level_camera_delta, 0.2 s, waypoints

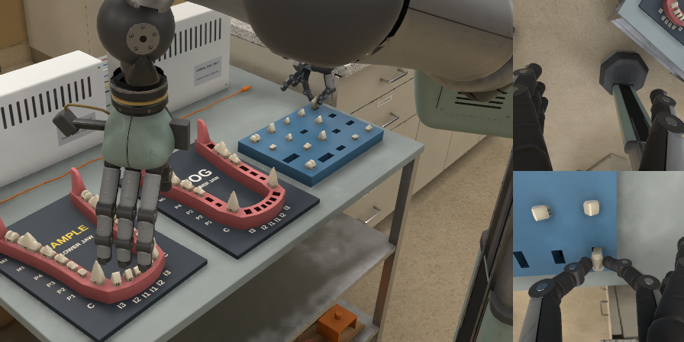R 203 817 1665, 0 100 0, -75 0 66, 11, tips 0 -16 144, 23 93 137, 0 12 146, -23 92 138. L -107 479 643, 0 100 0, 18 0 98, 126, tips 0 76 145, 23 -74 147, 0 -74 147, -23 -74 147. Base. Camera 882, 3 54 84, 100 -5 0

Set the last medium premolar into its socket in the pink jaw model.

R496478490500495500489t500502499i500500500m500497498r500504496 L500500500500500500500 B500500500
